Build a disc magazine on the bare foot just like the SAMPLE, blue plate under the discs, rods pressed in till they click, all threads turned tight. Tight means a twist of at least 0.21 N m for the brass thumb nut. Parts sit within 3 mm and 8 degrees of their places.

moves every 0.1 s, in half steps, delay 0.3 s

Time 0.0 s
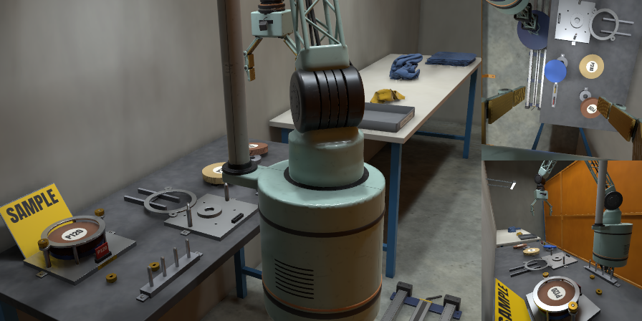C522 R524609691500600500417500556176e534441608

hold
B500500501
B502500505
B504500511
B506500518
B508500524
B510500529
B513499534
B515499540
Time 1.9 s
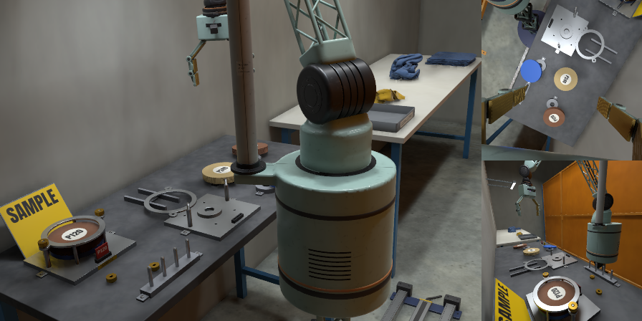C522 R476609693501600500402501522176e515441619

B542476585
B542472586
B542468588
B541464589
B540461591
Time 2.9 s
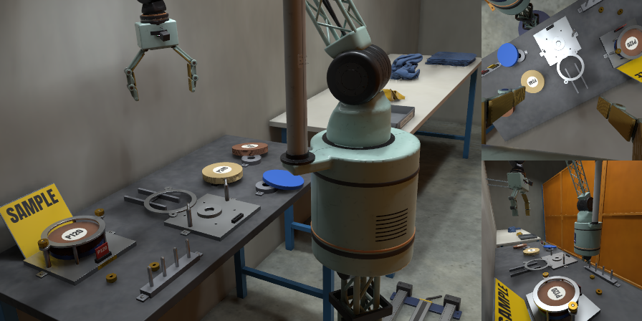C522 R431609666501600501407501462176e504441627

B522451589
B518451588
B513452586
B510454583
B507456580
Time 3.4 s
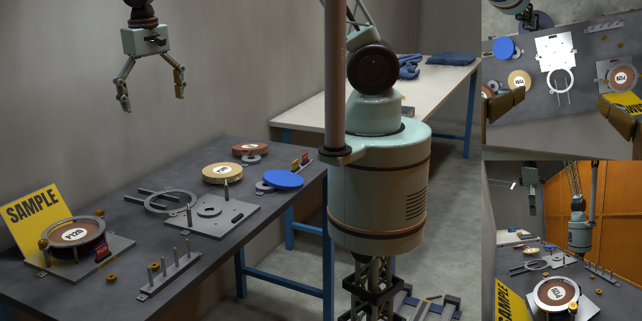C522 R427609641501600501422501437176e510441625

B504459577
B501462574
B500465570
B498468566
B497472562
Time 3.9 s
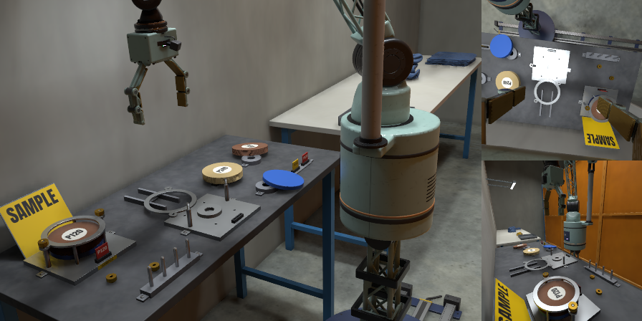C522 R439609608500600501446501416176e522441619

B496475558
B495478552
B495481547
B495484542
B496487537
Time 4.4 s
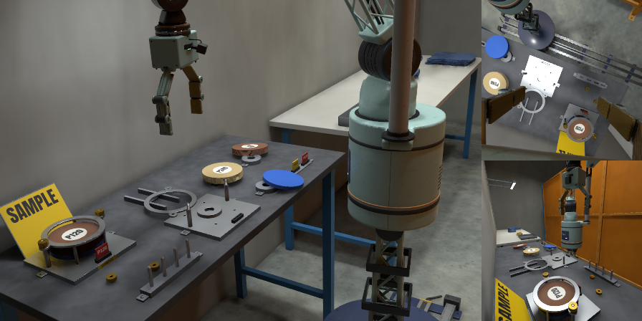C522 R457609583500600501467501406176e535441613

B496489532
B497492526
B497494520
B498496514
B499497508
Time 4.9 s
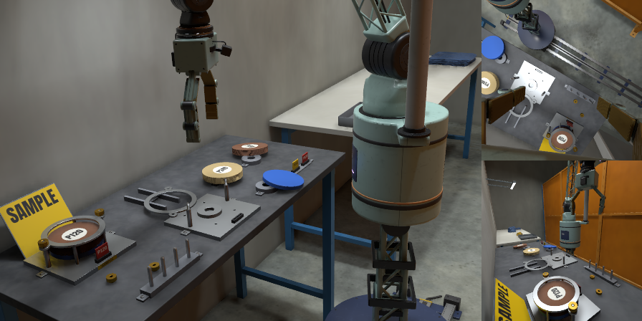C522 R471609567500600501481501402176e544441609

hold
hold
hold
hold
hold
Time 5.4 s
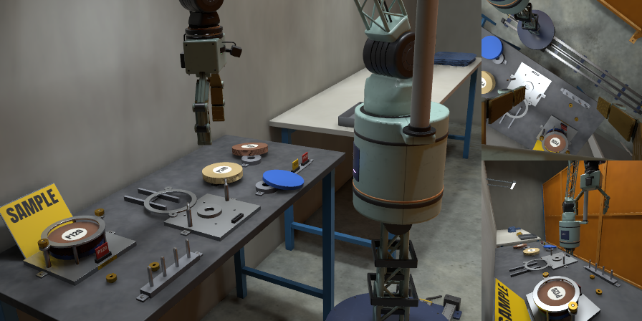C522 R476609563500600500486500401176e547441607

R500504500
R500512500e500512500
R500524500e502524500
R500536500e502538500
R500544500e500544500
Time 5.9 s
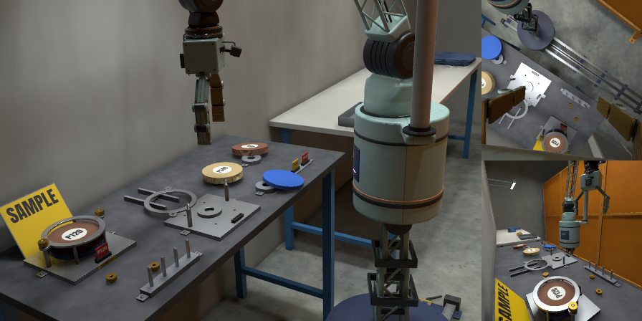C522 R476609563500600500486500401176e547441607

R500552500e497548497
R500554500e497548497
R500552500e498546498
R500546500e500544500
R500544500e500542500
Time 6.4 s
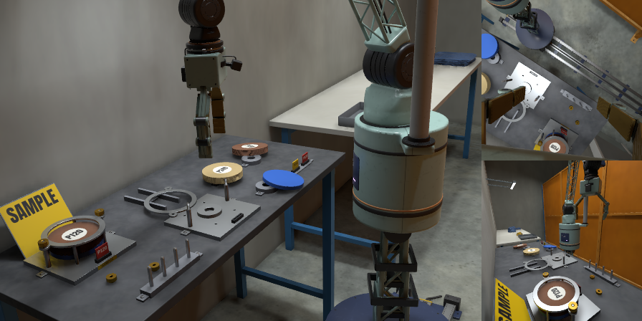C522 R476619563500600500486500401176e547450607

R500542500e502542500
R500544500e502544500
R500544500e502544500
R500546500e500544500
R500544500e500544500
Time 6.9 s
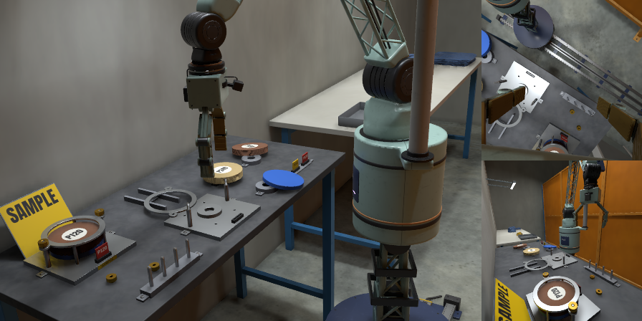C522 R476631563500600500486500401176e546462607

R500544500e502544500
R500544500e502544500
R500544500e502544500
R500546500e500544500
R500544500e502544500
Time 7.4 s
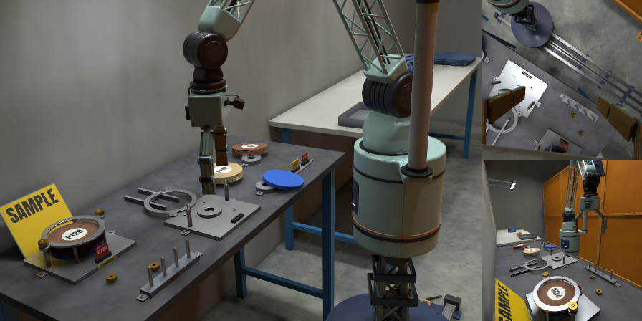C522 R476642563500600500486500401176e546473607

R500544500e502544500
R500544500e502544500
R500544500e502544500
R500542500e504544501
R500534500e507540504
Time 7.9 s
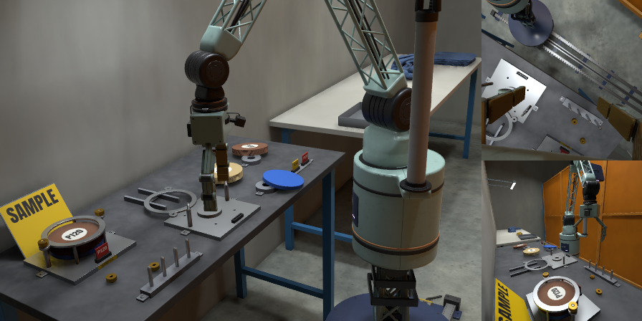C522 R476654563500600500486500401176e546485607

R500524500e507530504
R500512500
hold
hold
hold
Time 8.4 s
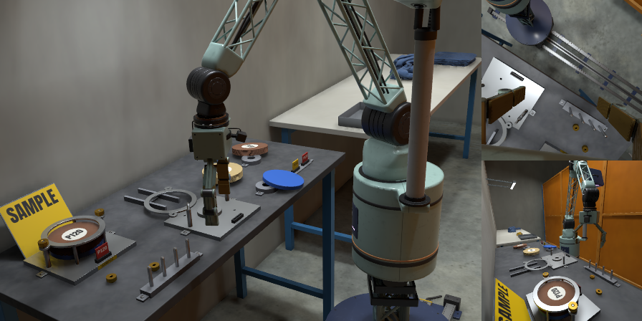C522 R476663563500600500486500401176e547495607

hold
R500500500500498500460
R498496500500494500460
R496490499500486500460
R489490495500476500460
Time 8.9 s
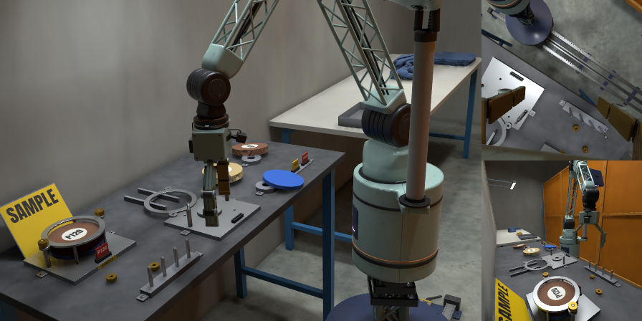C522 R476664563500600500486500401176e547496607

R481496492500468500460
R475502490500464500460
R474504490500462500460
R470506489500462500460
R468508489500462500460
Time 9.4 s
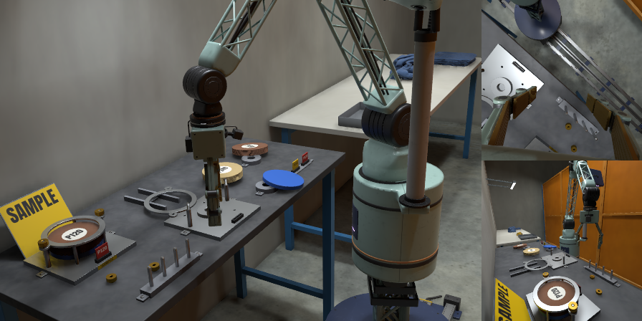C522 R474662562500600500505500400124e547496607

R468510489500462502460
R470508487500462502460
R470510487500462502473
R468510487500462502500
R470512489500462502500
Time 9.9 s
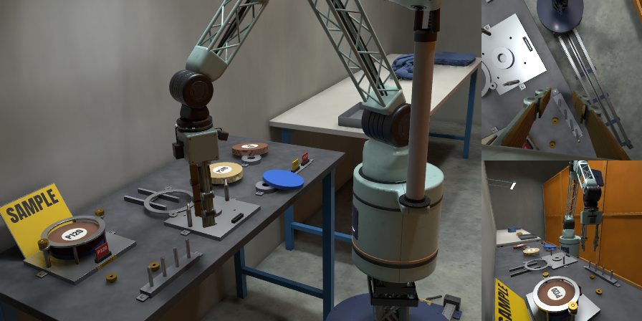C522 R466664559501600500539500408052e541500605

R470512487500462502500
R472512490500464502500
R474512490500464502500
R479516491500466500500
R485516493500472502500
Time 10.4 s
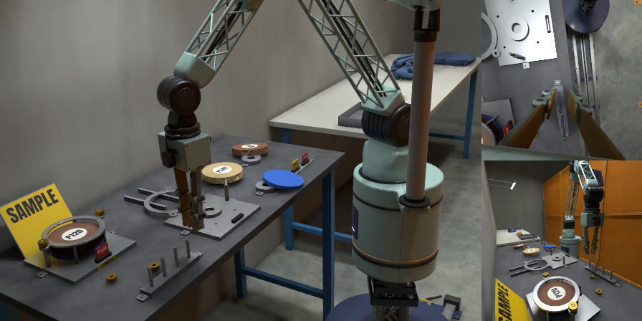C522 R458666556500600500568500427032e535504602

R493518496498482502500
R498520500498490502500
R500514502
hold
hold
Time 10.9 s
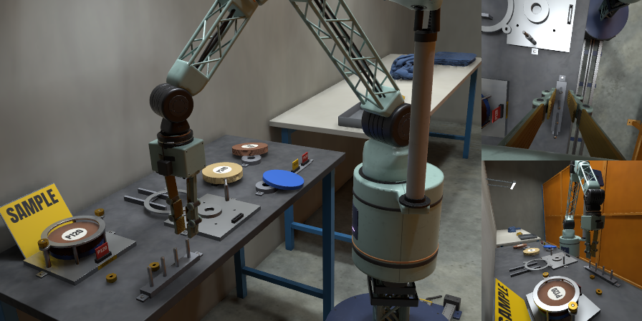C522 R454670554500600500583500445032e530508599

hold
R498512500
R498524500
R498538500
R498538500502502500500
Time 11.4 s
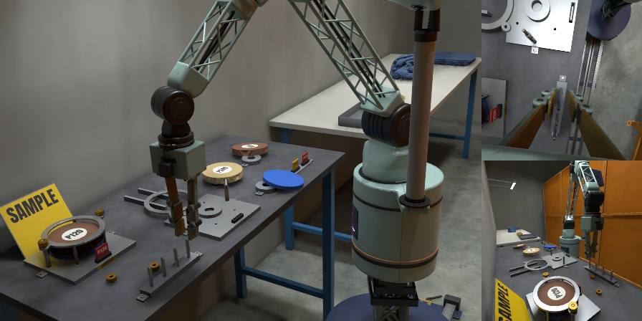C522 R454672554500600500584500446032e530508599

R498534502
R500524500500500500500
R500510500
R500502500
hold
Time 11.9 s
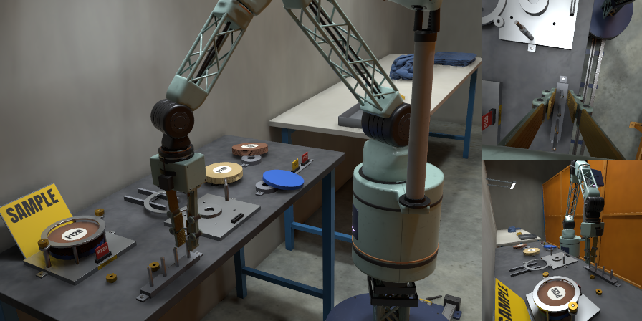C522 R453680554500600501583500445032e526512597

hold
R502500500500500500468
hold
hold
hold
hold
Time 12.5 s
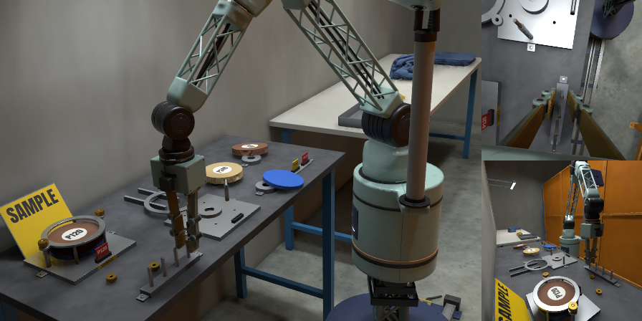C522 R454681554500600500584500445032e525513597

hold
R500490500
R500470500
R499444506
R496420518
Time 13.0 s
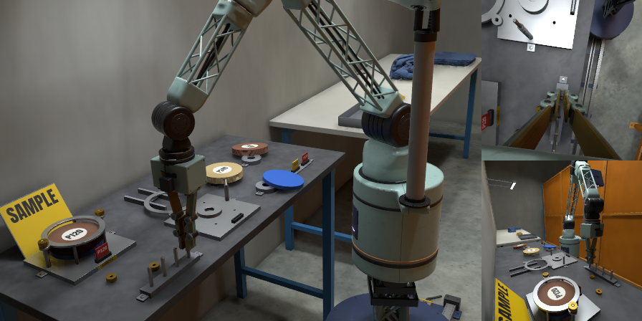C522 R454681554500600500584500445009e525513597

R493416541
R489424567
R486444589
R486456599
R485466603
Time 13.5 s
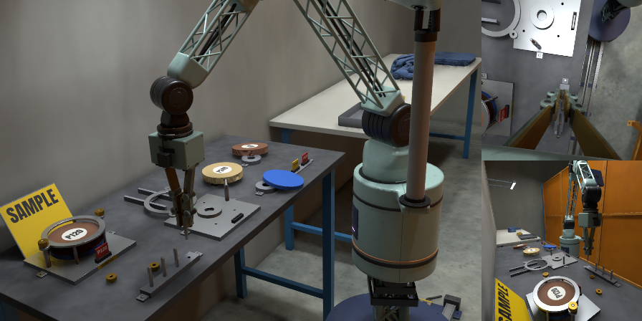C522 R453664560499600500584501445009e532506603

R483472605
R482478607
R484482609
R484494609
R484508607
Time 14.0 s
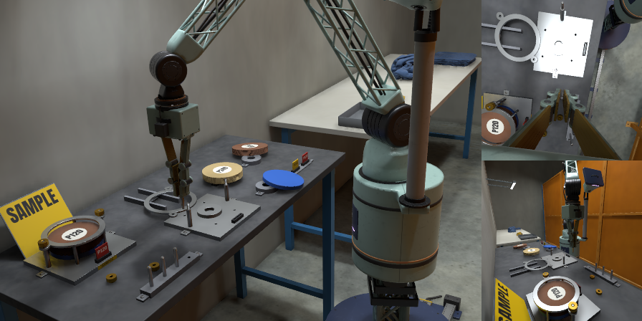C522 R449654585500600498584499445009e536498619

R484534599
R487558585
R491576559
R497582534
R499570514
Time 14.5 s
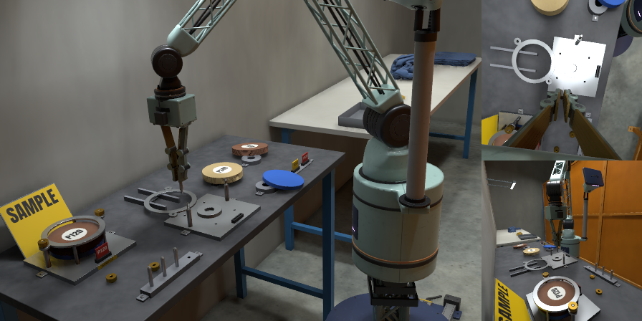C522 R445656612501600498584499445009e535497632

R499552506
R500528502
R500512500
hold
hold
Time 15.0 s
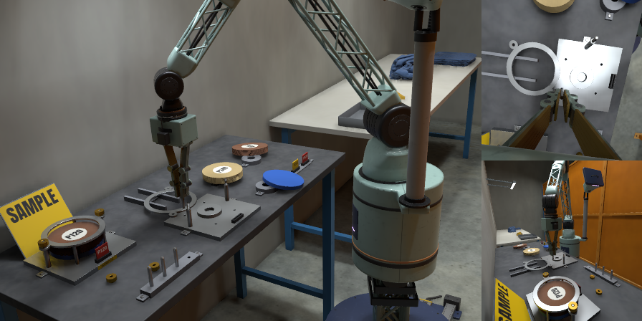C522 R444673618501600500584500445009e525503633

hold
R500512500
R500522498
R500528498
R500524498
R500520500
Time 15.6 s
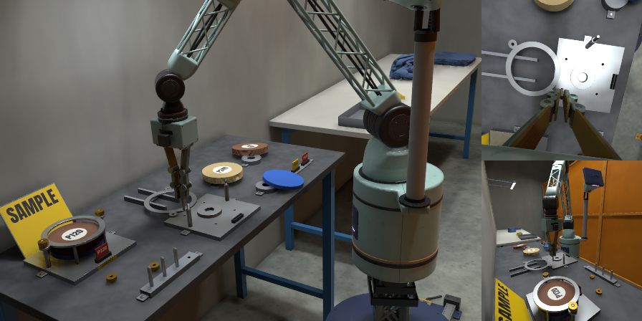C522 R444674618500600500584500445009e523504633

R500516500
hold
R500502500
hold
R500500500
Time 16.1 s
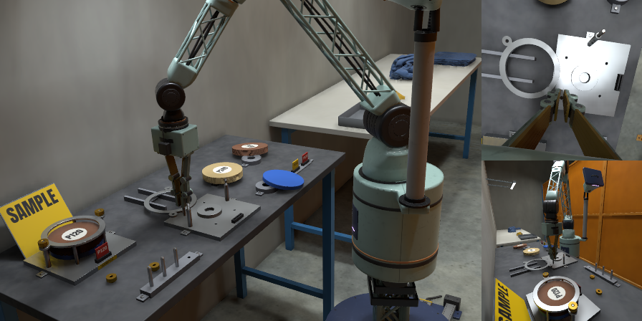C522 R444680618500600500584500445009e520506632

R500500500500500500510
hold
hold
hold
R500498500
R500482500
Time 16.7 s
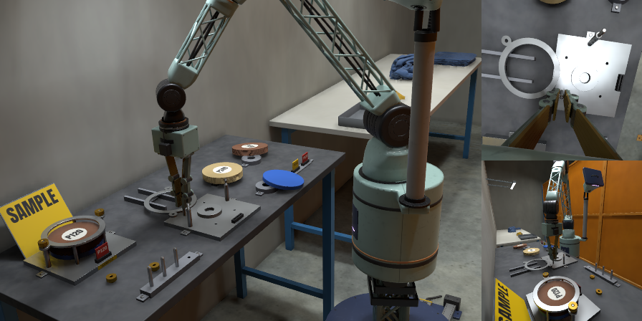C522 R444681618500600500584500445018e520506632

R500468500
R500462500
R500470500
R500482500
hold
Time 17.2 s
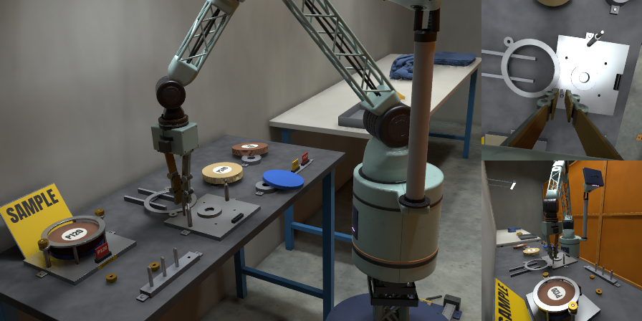C522 R444677618500600500584500445019e522505633

hold
hold
R500500500500500500481
hold
hold
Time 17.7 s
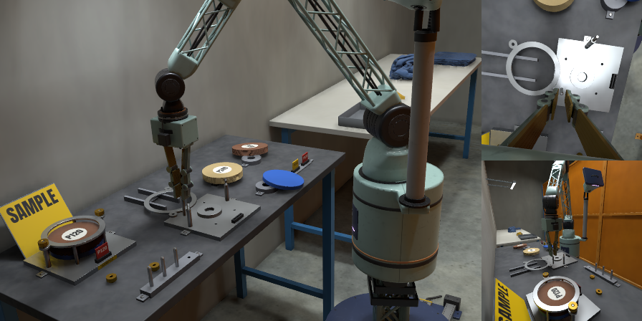C522 R444673618500600500584500445019e524503633

hold
R500502500
R500508500
R500518500
R500524500
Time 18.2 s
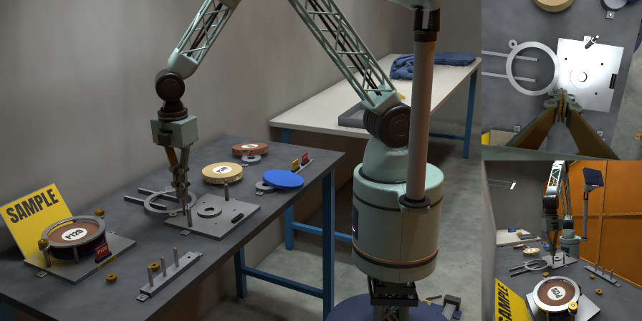C522 R444673618500600500584500445000e524503633

R502526500
R502522500
R502520500
R502506500
R502492500
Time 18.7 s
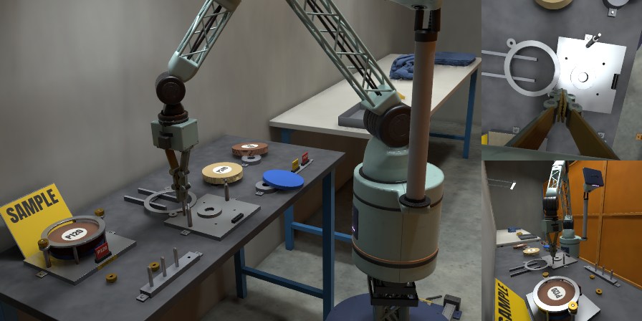C522 R444676618500600500584500445000e523504633

R502490500
R500492500
hold
hold
R500498500500500500522
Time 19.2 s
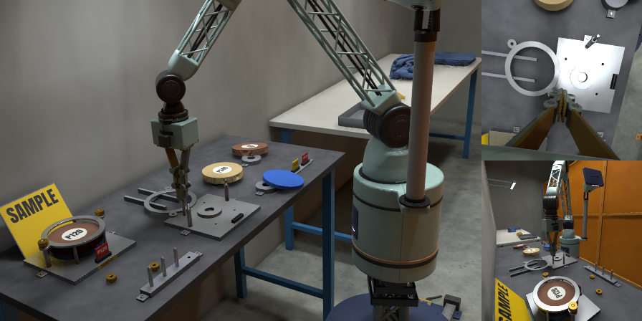C522 R445674618500600500584500445000e524504633

hold
R500500500
hold
hold
hold
R500502500
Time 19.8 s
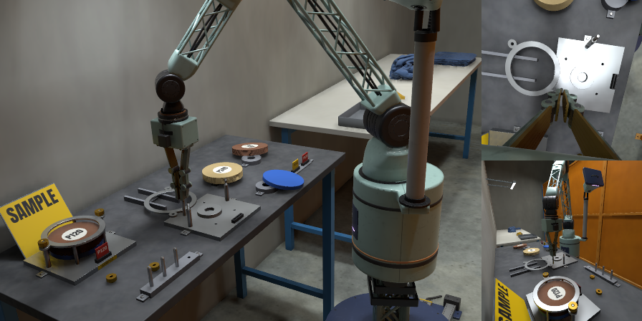C522 R444674618500600500584500445012e524503633

R500512500
R500522500
R500526500
R500522500
R500512500
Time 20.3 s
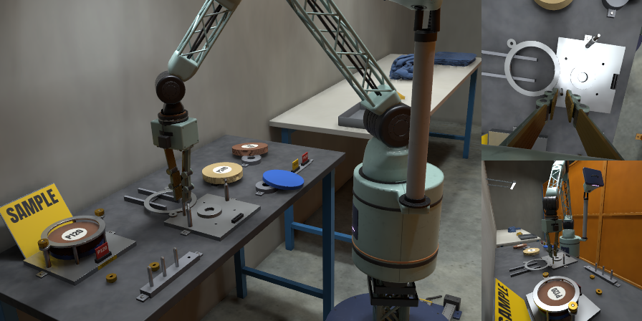C522 R444676618500600500584500445022e523504633

hold
hold
R500500500
hold
R500500500500500500478
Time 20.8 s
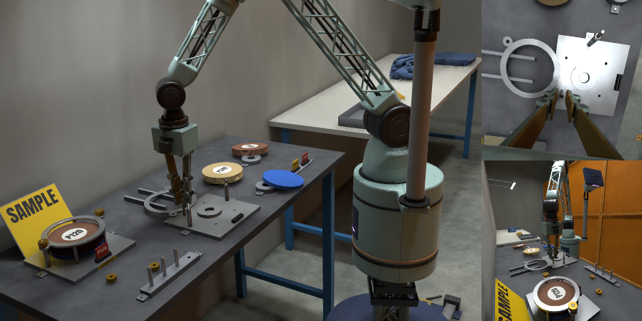C522 R444679618500600500584500445022e521506632

hold
hold
hold
hold
hold
hold
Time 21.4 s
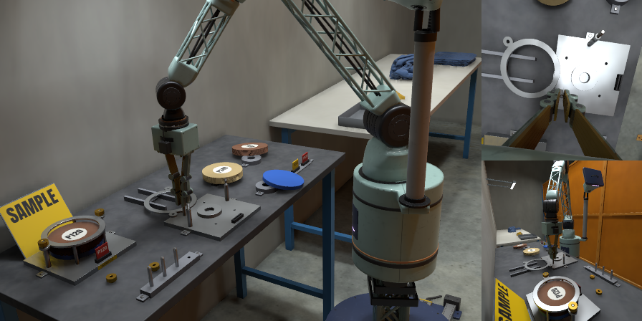C522 R444679618500600500584500445009e521506632

R500498500
R500496500
R500494500
hold
hold
hold
hold
R500492500500500500523
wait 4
R502502500
R502490500
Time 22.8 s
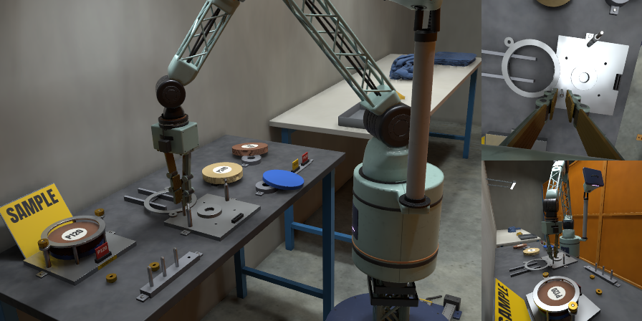C522 R444678618500600500584500445030e521505632

R500470500
R501446486
R501432459
R502436429
R503458404
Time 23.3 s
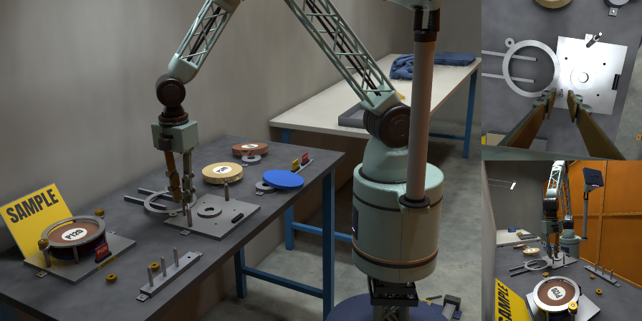C522 R445677618500600500584500445032e523504633

R504484390
R503498384
R503504384
R503506384
R503510384
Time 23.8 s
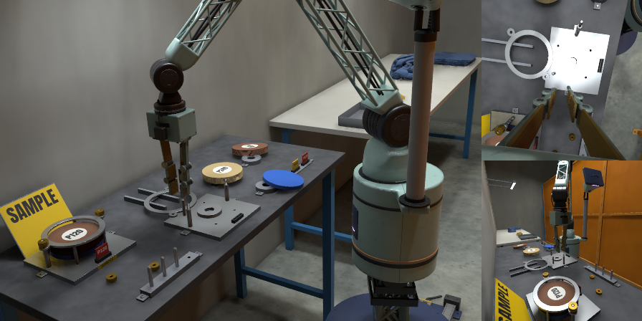C522 R445663603500600501584501445032e530501625

R503510386
R503508386
R505508384
R504510392
R503516404
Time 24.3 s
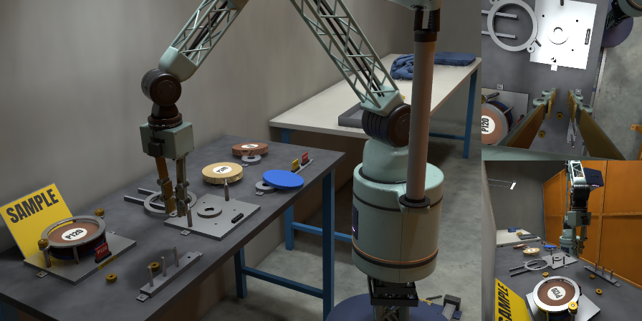C522 R446664571500600502584501445032e529506609

R501522431
R502528462
R499526487
hold
hold
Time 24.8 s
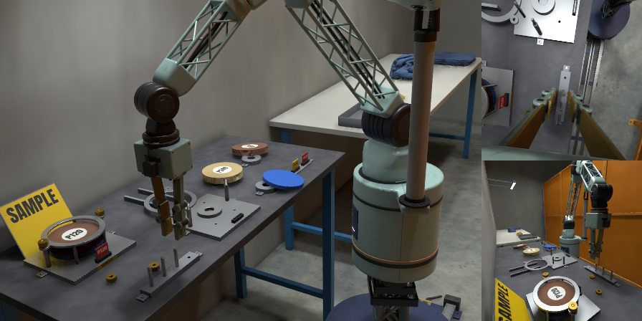C522 R447667545500600502584501445032e527512594

hold
hold
R500514500
R500526500
R500540500
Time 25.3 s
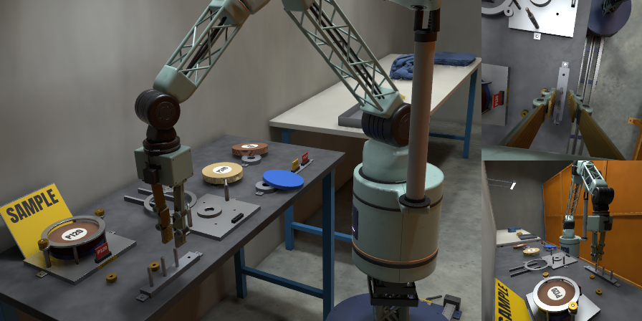C522 R447671544500600501584500445032e525514593

R500542502
R500536500
R500524500
R500510500
hold
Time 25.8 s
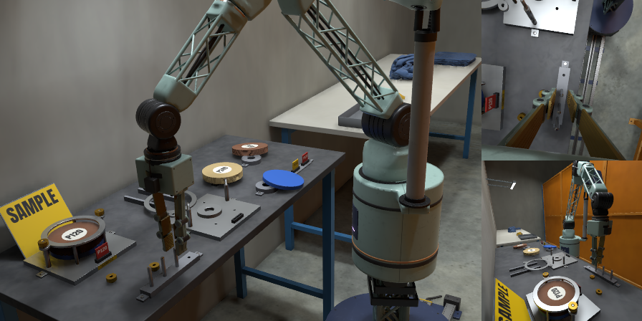C522 R447678544500600500584500445032e523517592

hold
hold
R500500500498500500468
hold
R500500500500500500500
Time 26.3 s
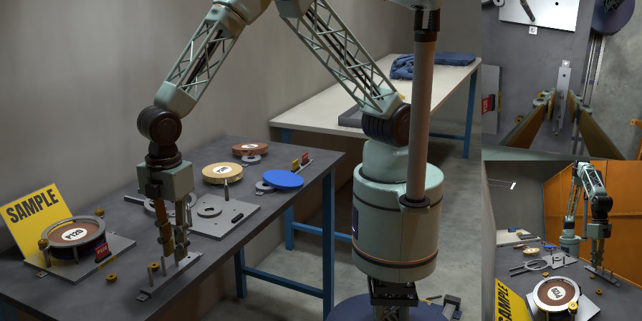C522 R447681544500600500584500445032e521518591

hold
hold
hold
R500498500
R500482500
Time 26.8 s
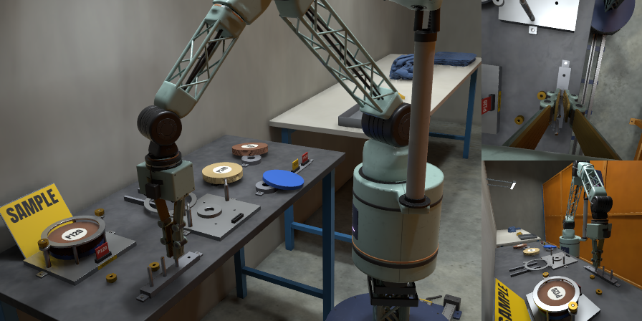C522 R447681544500600500584500445009e521518591

R502460502
R506434510
R509424523
R521442554
R531472583
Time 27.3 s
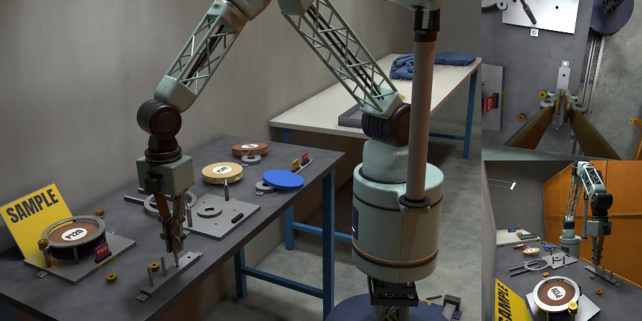C522 R447676544500600500584500445009e523516592

R540494597
R543498600
R541500599
R539502601
R541502601
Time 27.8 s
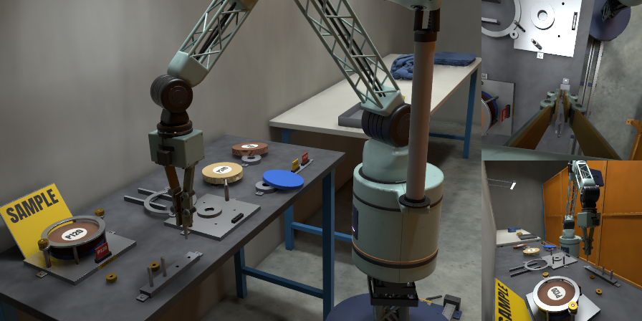C522 R454666561499600498584500445009e532505604

R539502599
R539504599
R538506595
R530518576
R523530554
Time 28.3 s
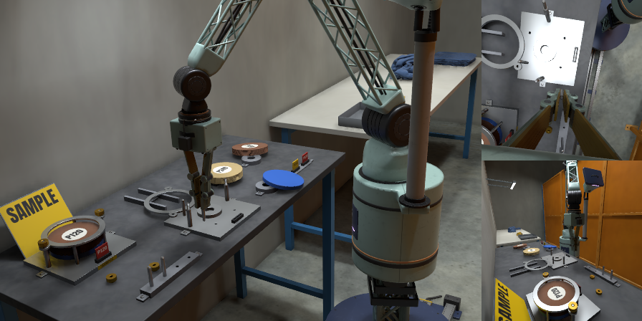C522 R464666587499600498584500445009e539497618

R510538527
R504532509
R498518500
hold
R500500498
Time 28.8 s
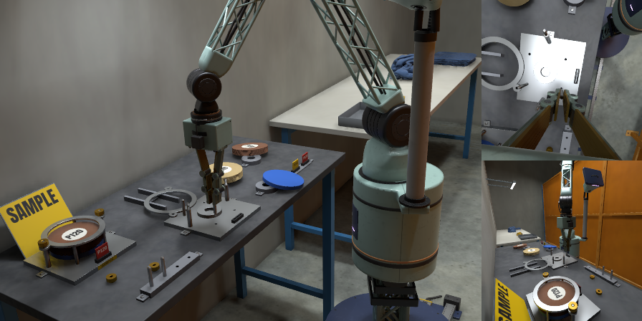C522 R470672602500600499584499445009e540495626

hold
hold
hold
R500510500
R500520500
R500526500
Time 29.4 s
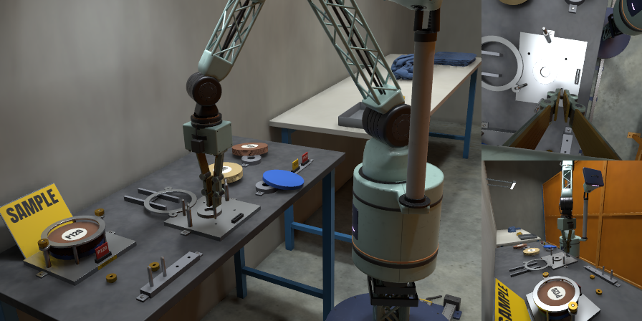C522 R470674601500600500584500445009e539496624

R500522500
R500518500
R502514500
R502508500
hold
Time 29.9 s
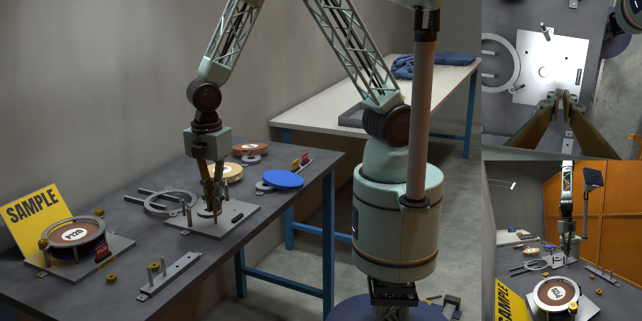C522 R470678601500600500584500445009e535498623

hold
R500500500500500500510
hold
hold
hold
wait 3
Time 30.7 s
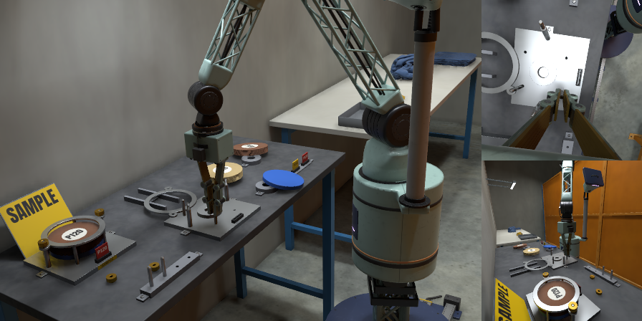C522 R470680601500600500584500445009e534499623

hold
R500498500
R500484500
R500470500
R500464500
